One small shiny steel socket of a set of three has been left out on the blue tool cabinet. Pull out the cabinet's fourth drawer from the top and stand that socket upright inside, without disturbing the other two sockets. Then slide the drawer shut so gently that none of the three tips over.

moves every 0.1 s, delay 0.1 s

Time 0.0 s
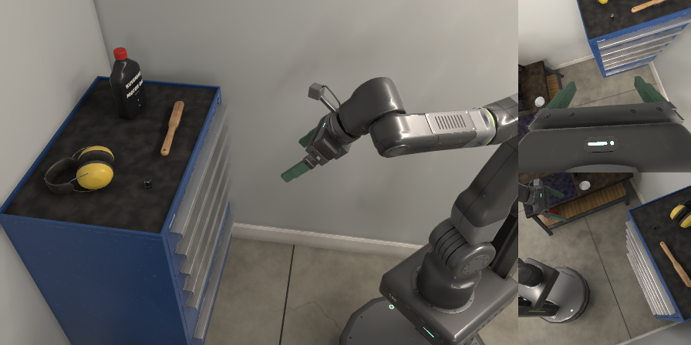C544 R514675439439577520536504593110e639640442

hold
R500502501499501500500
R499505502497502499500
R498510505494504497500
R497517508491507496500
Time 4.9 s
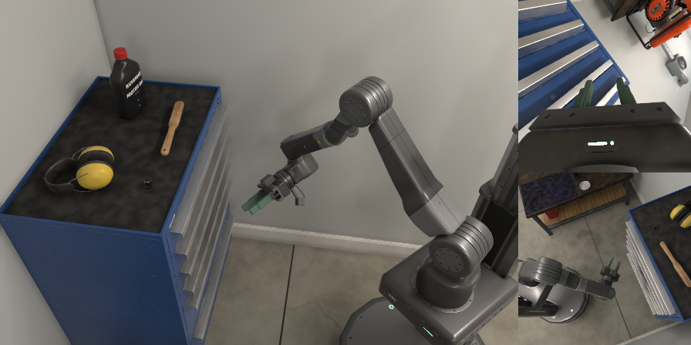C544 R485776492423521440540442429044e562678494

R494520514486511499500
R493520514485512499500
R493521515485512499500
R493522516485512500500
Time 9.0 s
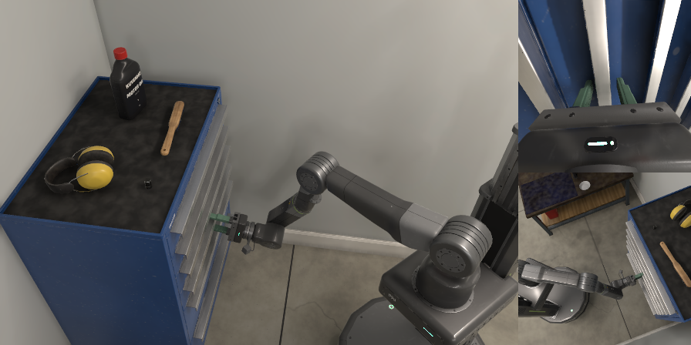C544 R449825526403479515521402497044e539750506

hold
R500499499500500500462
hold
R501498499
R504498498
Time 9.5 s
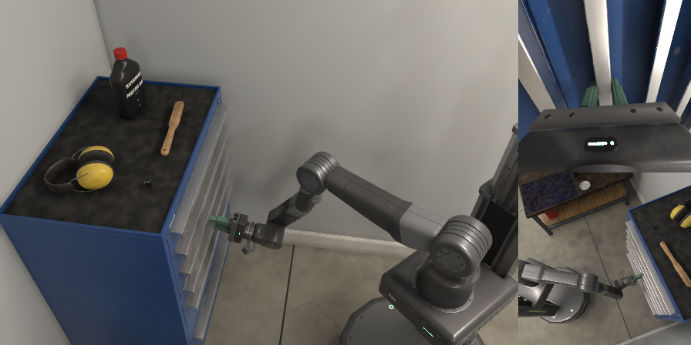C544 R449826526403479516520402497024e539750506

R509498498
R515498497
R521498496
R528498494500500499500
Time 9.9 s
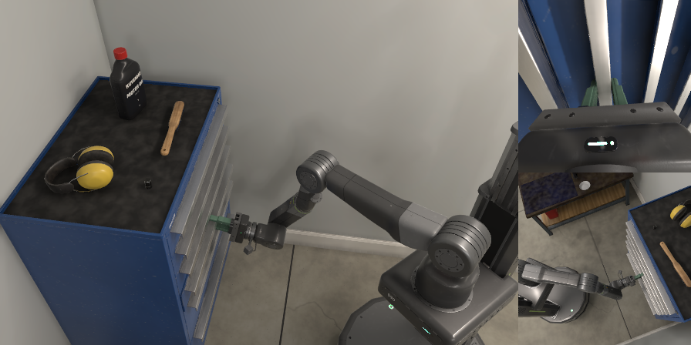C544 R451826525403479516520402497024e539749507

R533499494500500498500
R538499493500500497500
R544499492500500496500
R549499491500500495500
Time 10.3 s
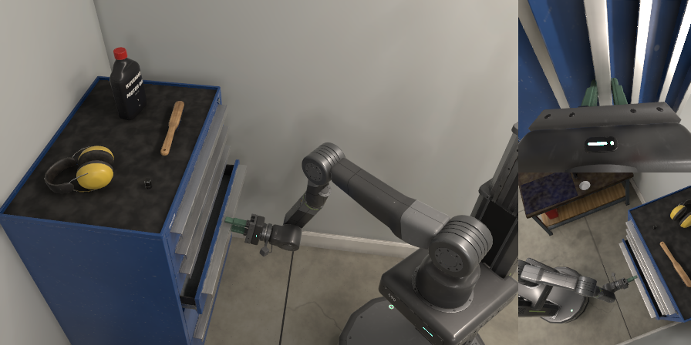C544 R466826523403481516518402497024e543745511

R551500491499500494500
R552500491499500494500
R553500491499500493500
R552500491500500495500
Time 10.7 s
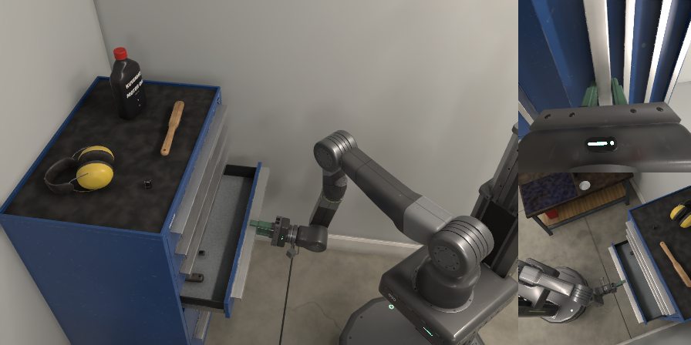C544 R489826519402489516511401498024e552740519

R552500491500500495500
R551500491500500495500
R548500491500500495500
R540499493500500496500
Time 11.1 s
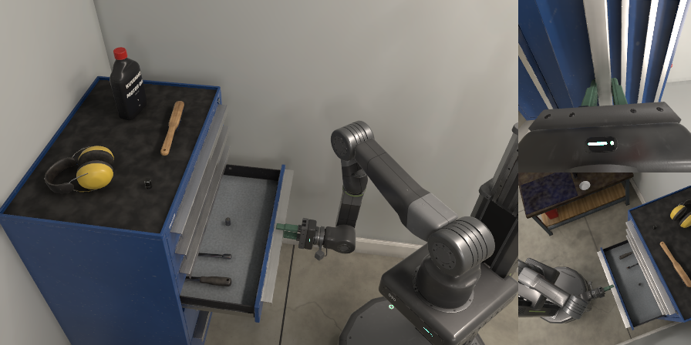C544 R511826516401495516505400499024e565738528

R532499494500500497500
R521499496500500498500
R513499497500500498521
hold
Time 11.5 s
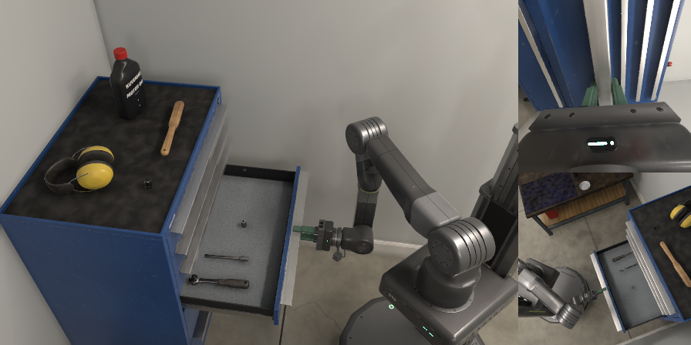C544 R523827513401499516501400500024e577738535

R502498499
hold
hold
hold
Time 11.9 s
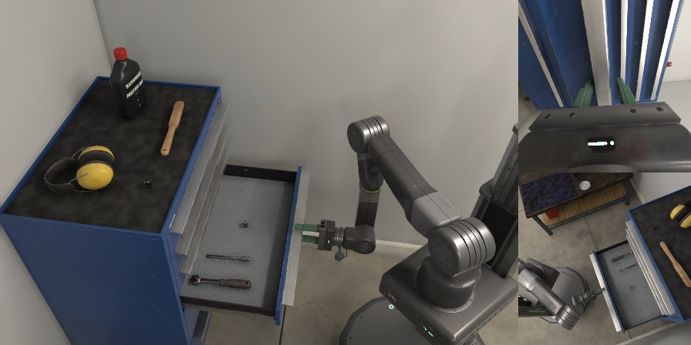C544 R524826513401499516501400500045e578738535

hold
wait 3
R506500498
R514500497
R526499495
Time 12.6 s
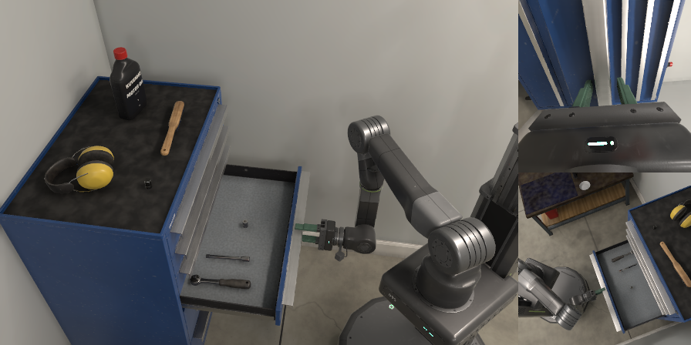C544 R525826513401500516500400500045e579738535

R534496493498499500500
R531485493493497501500
R523473494488494502500
R512465494485492502500
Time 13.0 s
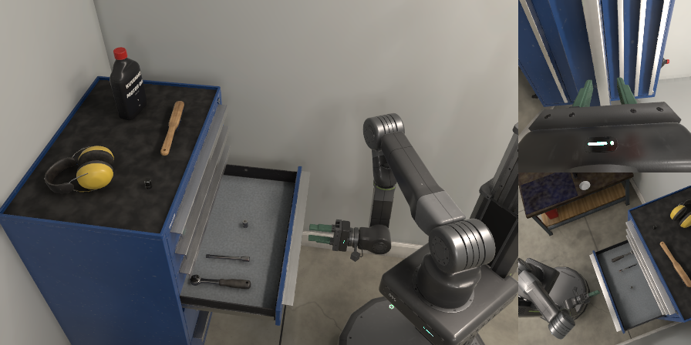C544 R538824511401500514501400505045e592737540

R503463495484491501500
R496463494485489501500
R491464492487487500500
R487466489489486499500
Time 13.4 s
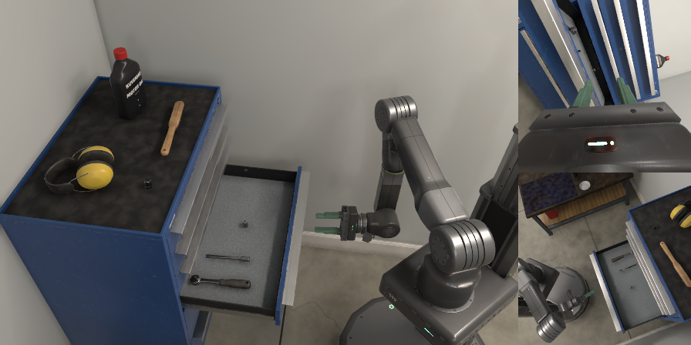C544 R540808509400500501500404528045e596718538

R483468488490485498500
R481470487491484497500
R479471486492484496500
R478470485493484494500
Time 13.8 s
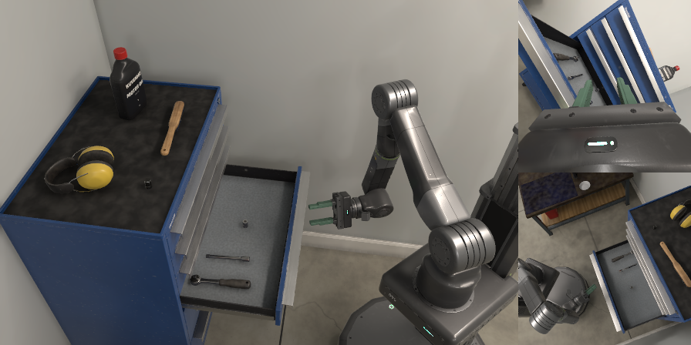C544 R534794504402502478489410542045e589699528

R478470485494484493500
R478469485495485492500
R477468485496485490500
R477467485497486488500
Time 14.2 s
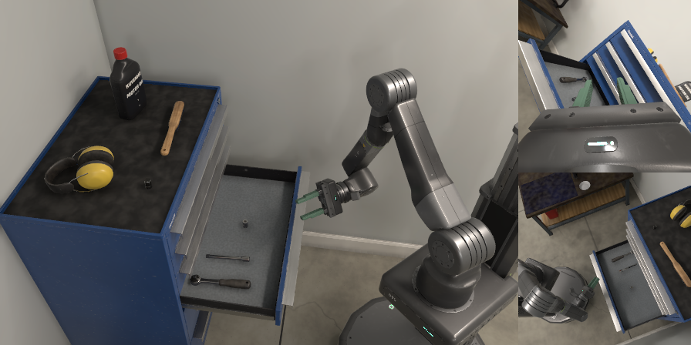C544 R524781498411508455470416545045e582682513

R476466485498487487500
R474464485499489486500
R473463485500490485500
R473462485501492485500
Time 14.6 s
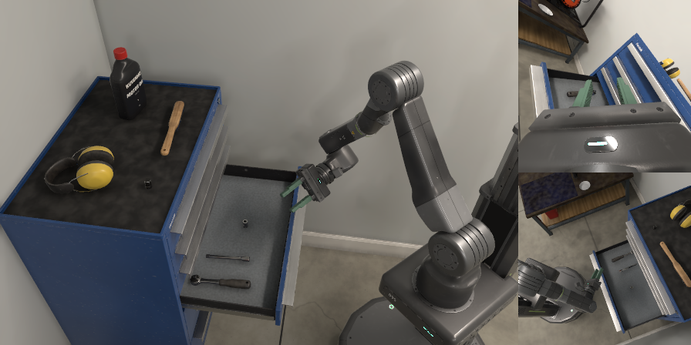C544 R513766492425523438445426539045e578667495

R472462486501495484500
R472461486502498484500
R471461487503500484500
R471461487503502485500
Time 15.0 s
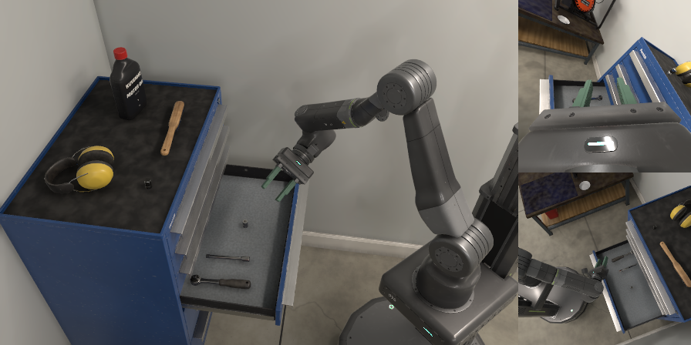C544 R501750486438541433426441532045e579656477

R470462488503505485500
R467465490502508485500
R464468492502510486500
R463474494501512487500
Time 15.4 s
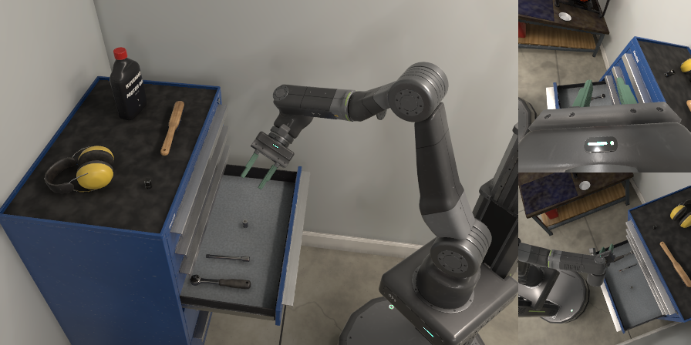C544 R487733481445557439416458535045e581651464

R462480496500514487500
R462487499499515488500
R462491501499515490500
R461496503498516491500
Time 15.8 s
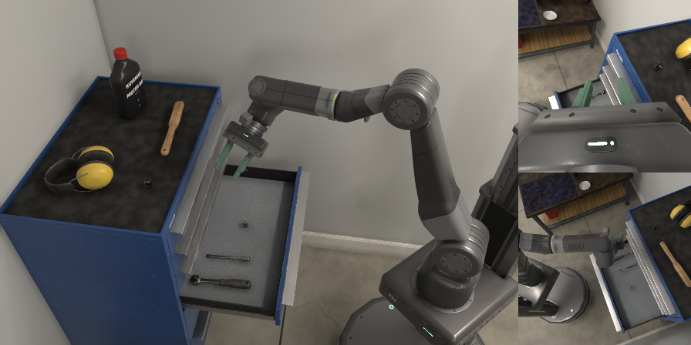C544 R470724480447569450418475551045e575652460

R461500505498516492500
R461504507498517492500
R461505507498517493500
R461507507498517495500
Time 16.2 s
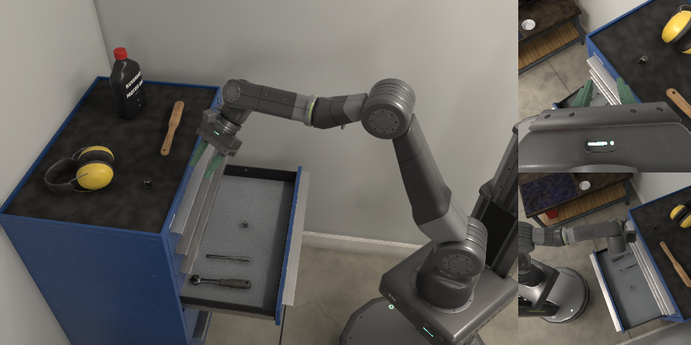C544 R453724482446575461430487570045e564658459

R461507508497518496500
R461507508497519496500
R462507509497518497500
R465506507497517499500
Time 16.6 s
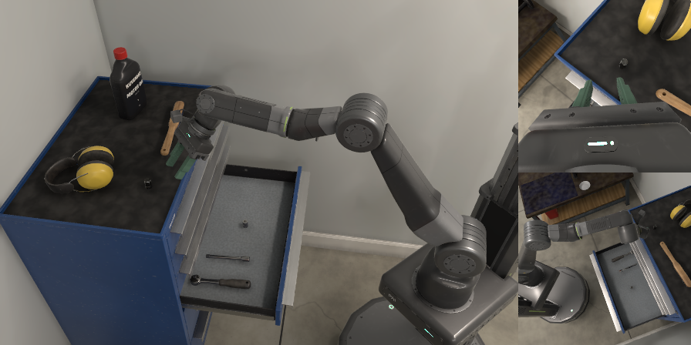C544 R435728485444578472450495587045e551668459

R470505507497515500500
R479503504498511501500
R487502503499507501500
hold
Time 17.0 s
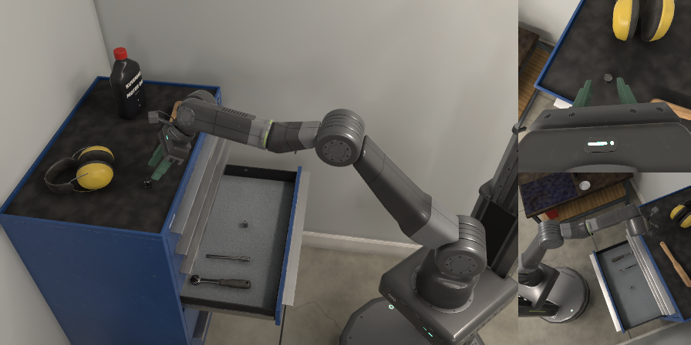C544 R421731488440578481470500595045e542678459

R500499500
hold
hold
hold
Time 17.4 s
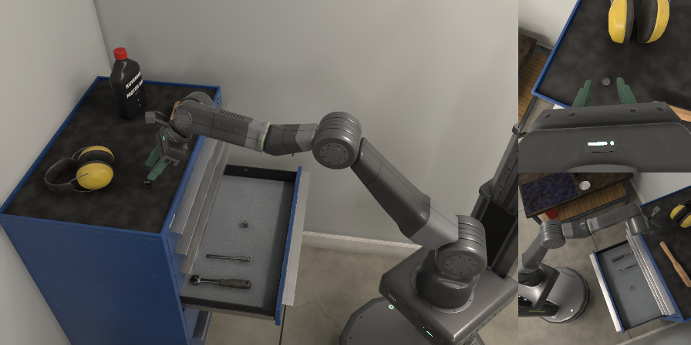C544 R420731489439577483473500596045e541679459

hold
R502498500
R503498500
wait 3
R498504500
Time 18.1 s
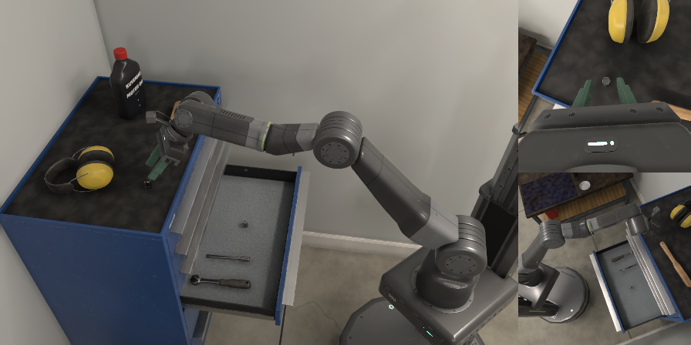C544 R420731489439577483472500596045e541678459

R495510499
R493518498
R493521498
R495517499
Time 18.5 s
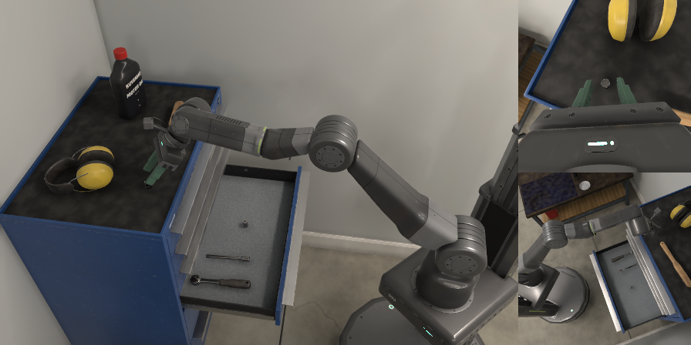C544 R417737488439577483472500596045e539681459

R498510499500500500460
R500504499500500500460
R501501499500500500460
hold
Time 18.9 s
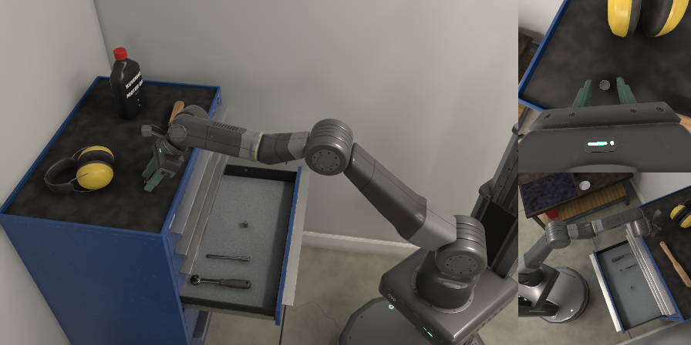C544 R416741488439578483472500596041e536684459

R502499500500500501470
hold
hold
hold
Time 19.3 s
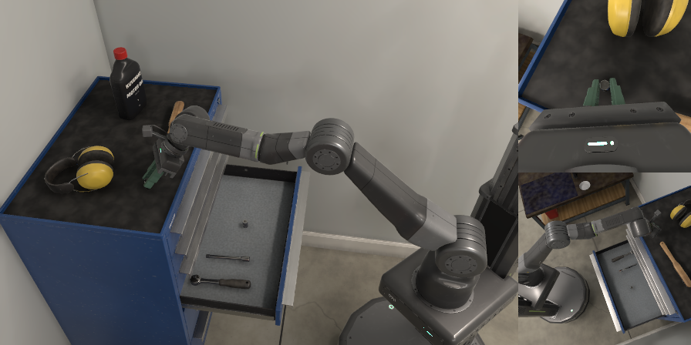C544 R416741488439577483472500596019e537684459

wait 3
R502492500
R505485499
R515477500
R527475501
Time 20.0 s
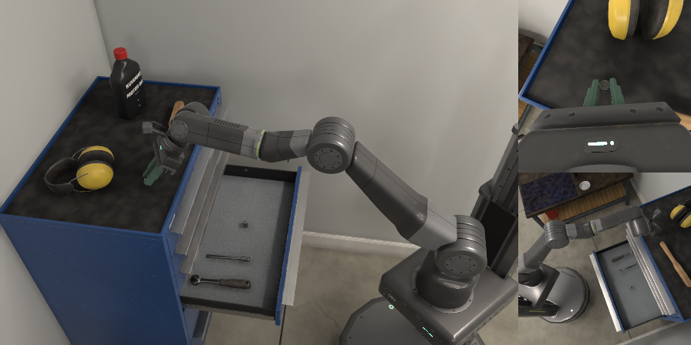C544 R417738488439577483472500596019e538683459

R541481502
R551493504
R555499505
R554501505500500499500
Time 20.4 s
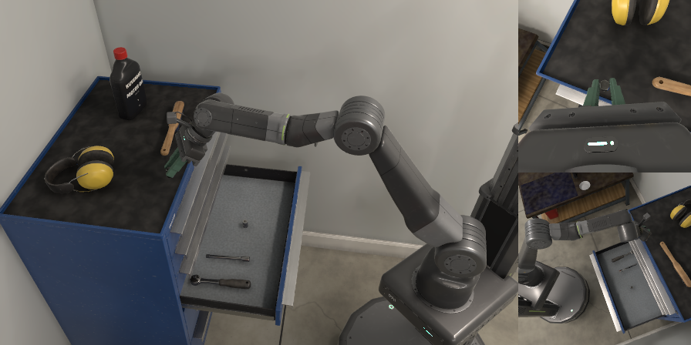C544 R436732489438577483473500596019e551668458

R553505506
R551512508
R547522511
R540531513
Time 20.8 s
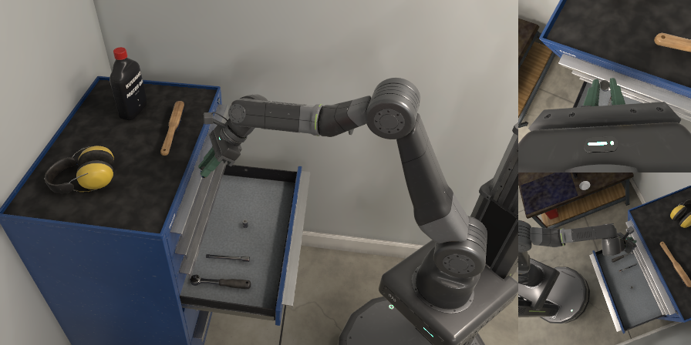C544 R458736493438577483473500596019e567656457

R531539515
R523544516
R517547517
R514548516
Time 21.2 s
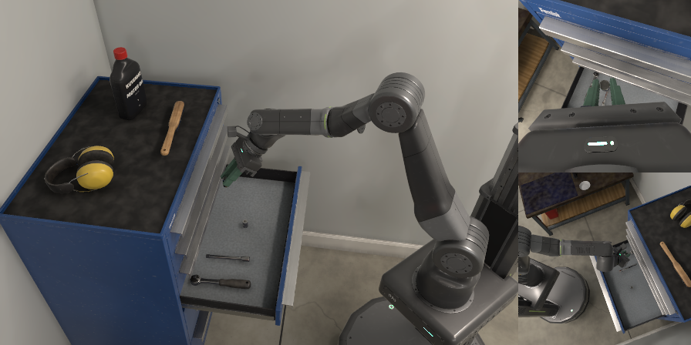C544 R470754500439577483473500596019e570655462

R513549516
R513549517
R514548517
R513548516
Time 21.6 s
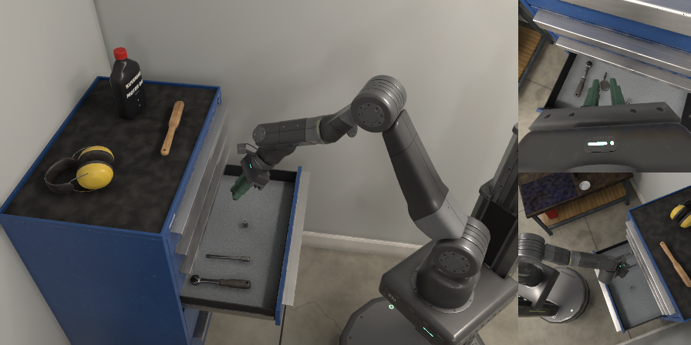C544 R476776507439577483473500596019e563663471

R513548516
R512549515
R510550513
R508550510
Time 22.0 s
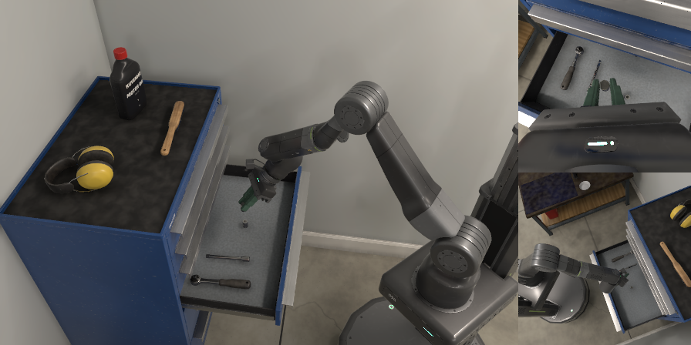C544 R481797514439577483473500596019e557674483

R506547506
R504542503
R502531501
R501518500
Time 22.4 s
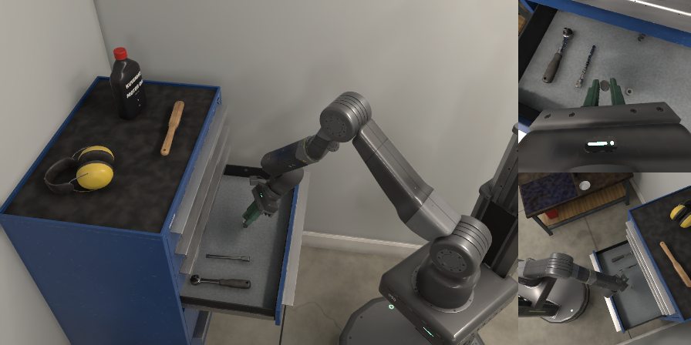C544 R483817517439577483473500596019e550688492

R500507499
hold
hold
hold
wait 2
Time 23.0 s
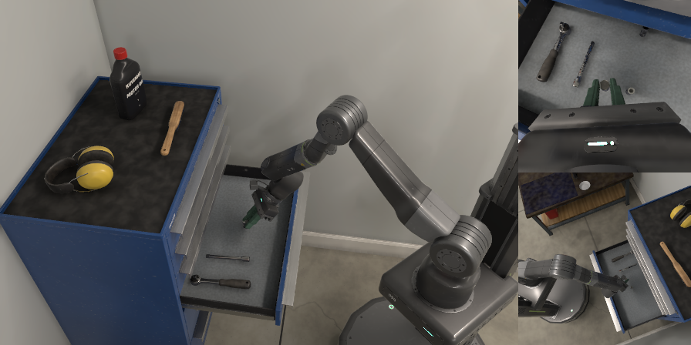C544 R483821517439577483473500596019e548691494

R500500499
hold
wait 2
R497505499
R492512498
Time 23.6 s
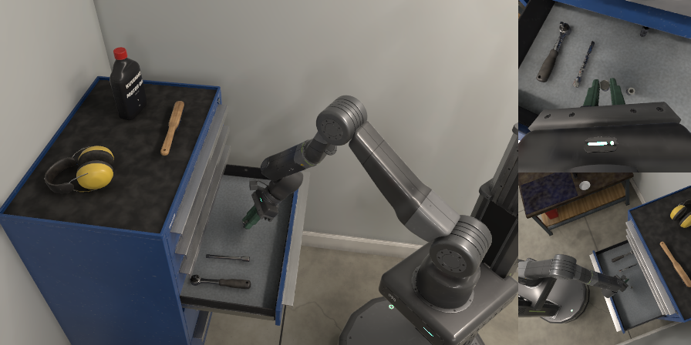C544 R483821517439577483473500596019e548692494

R484522496
R480529495
R485530496
R493525498
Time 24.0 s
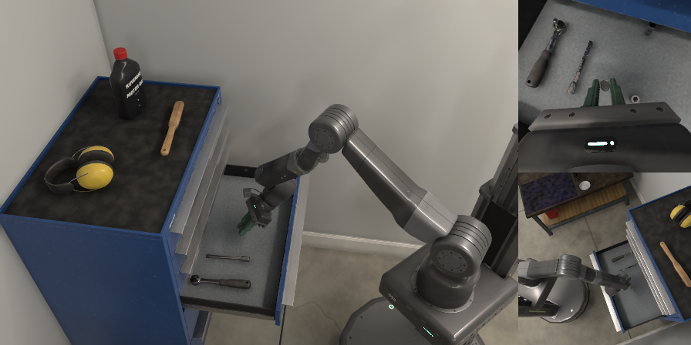C544 R476830515439578483472500596019e543700494

R498517499
R500510499500500501526
R500504500
hold
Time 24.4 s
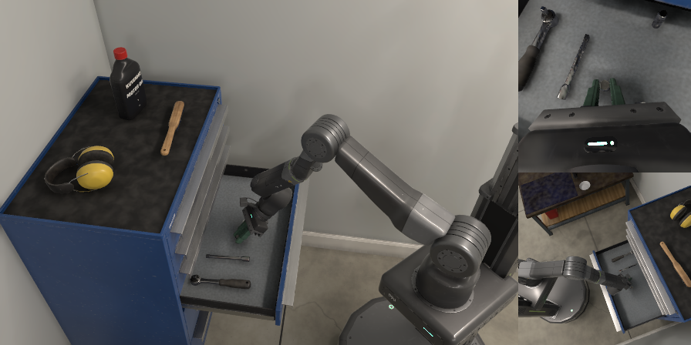C544 R474838515439577483473500596019e540708495

hold
hold
hold
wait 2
R502493499
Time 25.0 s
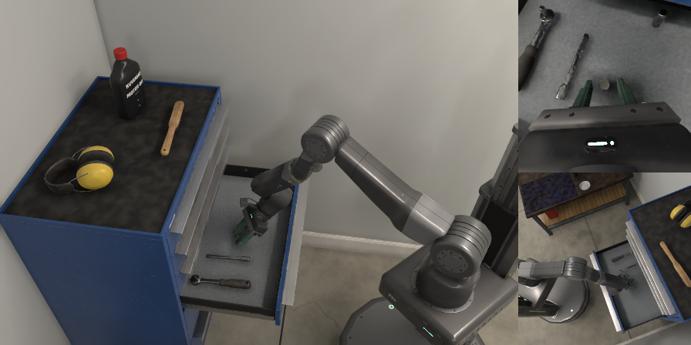C544 R474839515439577483473500596045e539708495

R504486499501500500500
R507475500504499502500
R511468499508498504500
R515464500512497507500
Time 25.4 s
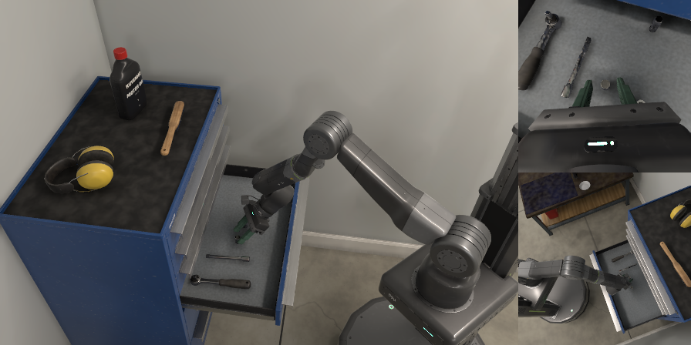C544 R476833515438577484472497596045e542703494

R517464500515496508500
R517467500515496508500
R517471499514496508500
R518478499512496507500
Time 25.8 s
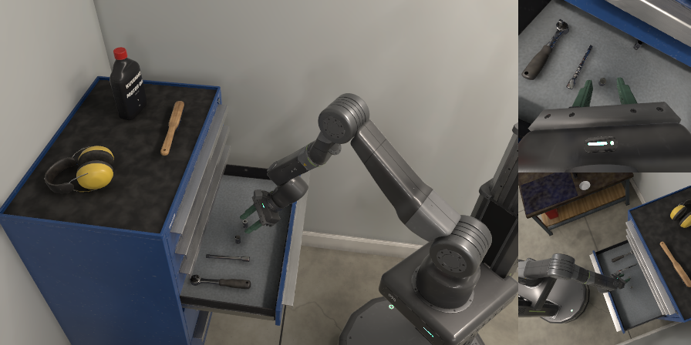C544 R482818515430572496469474592045e550688493

R519484499512497506500
R521490498511497506500
R523493498511496507500
R526496498512496507500
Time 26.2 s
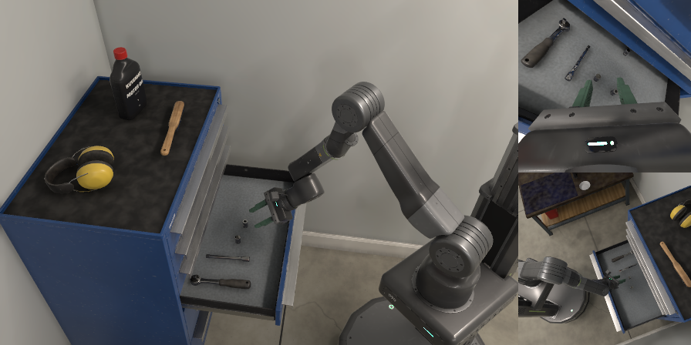C544 R491811515424564505468456584045e558682496

R529498498512497507500
R533500498513496507500
R535500497515496508500
R537499497516496509500
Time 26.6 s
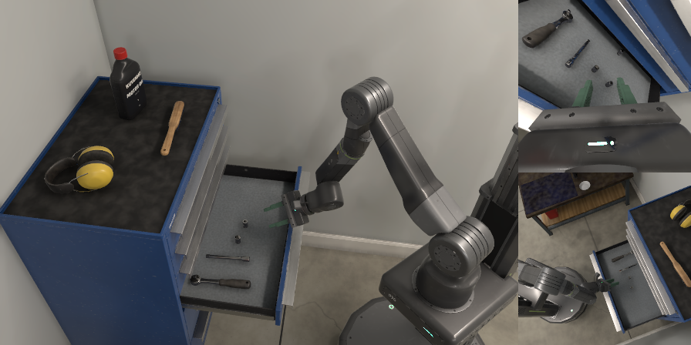C544 R503810514417555512470438573045e565684504

R538498497516496509500
R538498496516496509500
R538499495517496509500
R537500495516495509500
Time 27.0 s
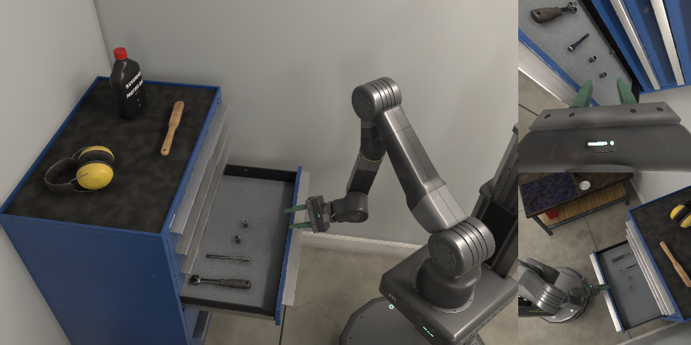C544 R520809513410539519476419554045e575693518

R536501496516495509500
R530506497516496509500
R521513497516496508500
R511522498516496508500
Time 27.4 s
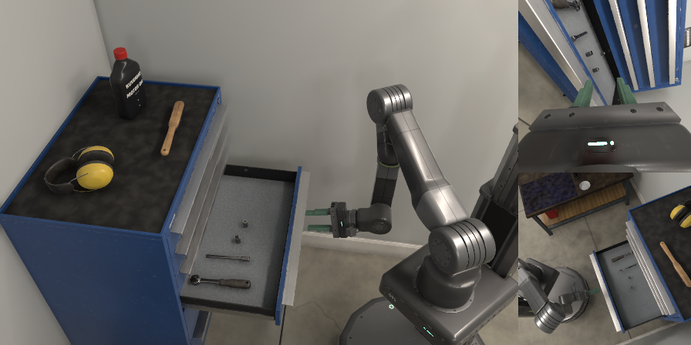C544 R535810512405522520485406531045e589709532

R503528499516496509500
R494531500515496508500
R486529501513496507500
R478518503508498504500
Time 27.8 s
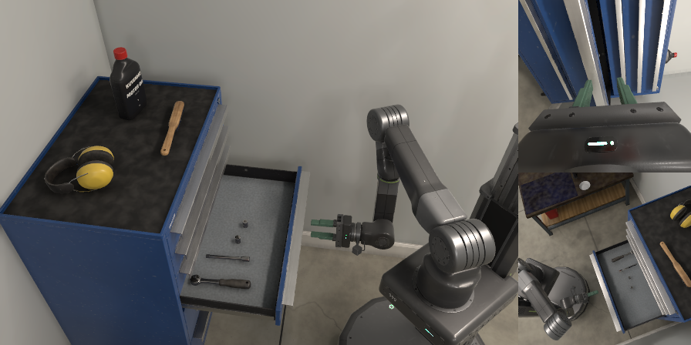C544 R537822512402505518496400507045e591732539

R472507504
R476501503501500500500
R484500501500500500460
R492499501500500500460
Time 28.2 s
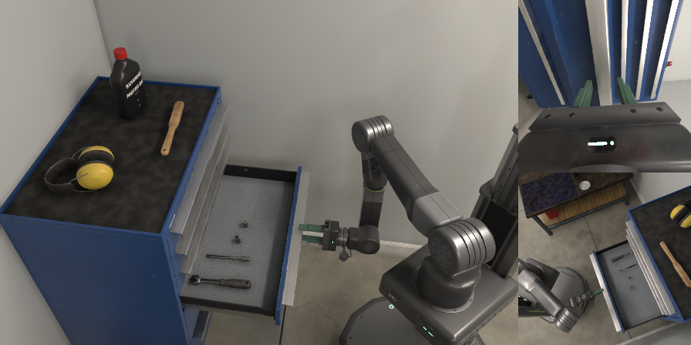C544 R527827513401500516500400500045e581738536

R497499500500500500460
hold
R500499499500500500476
R500499499
